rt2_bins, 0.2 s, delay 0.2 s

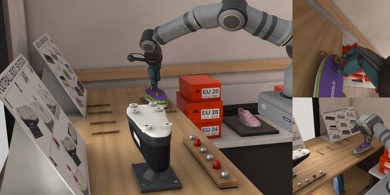R 493 -331 61, 0 0 -100, -41 -91 0, 10, tips 14 26 103, 13 60 105, 5 37 60. Base. Camera 783 1210 396, -16 -96 -23, -98 17 -3

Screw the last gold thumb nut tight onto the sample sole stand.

0 143 124 128 128 127 156 208 127 111 133 125 147 135 128 127 132 128 128 128
